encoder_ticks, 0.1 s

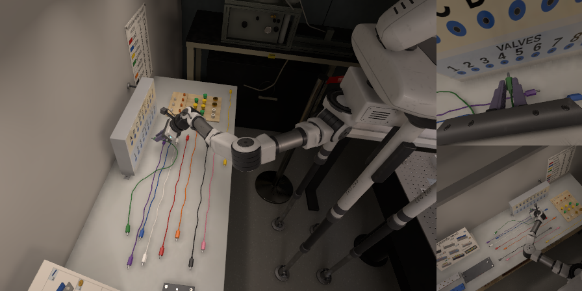R joints -35 88 107 91 137 54 -77, 926 -87 882, 69 -1 -72, -1 -100 0, 15. Torso joints 690. Base. Camera 646 717 1760, 0 -67 -74, -99 -9 9
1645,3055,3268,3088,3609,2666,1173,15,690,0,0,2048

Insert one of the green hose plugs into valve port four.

1670,3043,3266,3030,3600,2660,1184,0,690,0,0,2048
